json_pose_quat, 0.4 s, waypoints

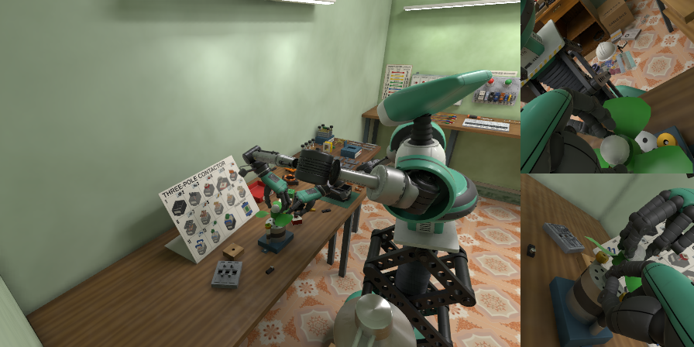R 429 117 899, 30 29 -91, 63 66 42, 0, tips 33 78 94, 29 110 122, 5 40 64, -10 37 58, -22 37 55. L 495 181 969, 1 0 -100, 100 -7 1, 40, tips 15 -20 124, 24 -75 125, 6 -74 125, -10 -40 66, -21 -39 60. Base. Camera 112 1028 1578, 42 -79 -44, -89 -45 -4
{"right": {"position": [0.429, 0.117, 0.899], "rotation": [0.088, 0.365, 0.906, 0.196], "gripper": 0.000, "thumb": [0.033, 0.078, 0.094], "index": [0.029, 0.110, 0.122], "middle": [0.005, 0.040, 0.064], "ring": [-0.010, 0.037, 0.058], "little": [-0.022, 0.037, 0.055]}, "left": {"position": [0.495, 0.181, 0.969], "rotation": [0.004, 0.730, 0.683, 0.001], "gripper": 0.040, "thumb": [0.015, -0.020, 0.124], "index": [0.024, -0.075, 0.125], "middle": [0.006, -0.074, 0.125], "ring": [-0.010, -0.040, 0.066], "little": [-0.021, -0.039, 0.060]}, "base": [0.000, 0.000, 0.000]}

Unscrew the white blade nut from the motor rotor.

{"right": {"position": [0.428, 0.116, 0.898], "rotation": [0.087, 0.365, 0.905, 0.199]}, "left": {"rotation": [-0.001, 0.726, 0.687, 0.002], "gripper": 0.028, "thumb": [0.015, -0.026, 0.124], "index": [0.024, -0.068, 0.125], "middle": [0.006, -0.067, 0.125], "ring": [-0.010, -0.041, 0.067], "little": [-0.022, -0.039, 0.059]}, "base": [0.000, 0.001, 0.000]}
